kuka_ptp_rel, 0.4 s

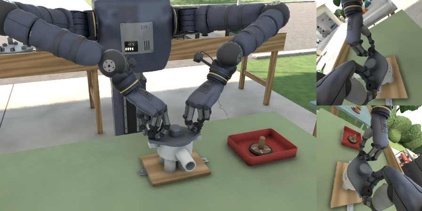R joints 108 36 -119 108 91 -32 12, 511 -49 136, 1 0 -100, 51 86 0, 20, tips 14 27 124, 23 63 125, 5 62 126, -10 43 56, -22 42 50. L joints 102 44 -111 107 100 -39 -7, 507 86 136, -1 0 -100, -41 91 1, 20, tips 16 -28 124, 25 -62 125, 6 -64 125, -10 -43 56, -22 -42 51. Torso joints 700. Base. Camera 1221 -242 558, -87 26 -42, 28 96 0

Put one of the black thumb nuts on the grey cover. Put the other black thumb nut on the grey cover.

R: PTP_REL {A1 -2.32, A2 -1.78, A3 4.48, A4 6.75, A5 -27.80, A6 -17.30, A7 49.33}
R: GRIP(5.4)
R: SET_thumb({thumb_x 1.9, thumb_y -0.4, thumb_z -0.1})
L: PTP_REL {A1 -8.42, A2 -3.71, A3 10.91, A4 -12.36, A5 19.00, A6 -17.46, A7 -41.82}
L: GRIP(5.3)
L: SET_thumb({thumb_x -1.5, thumb_y -0.1, thumb_z 0.3})
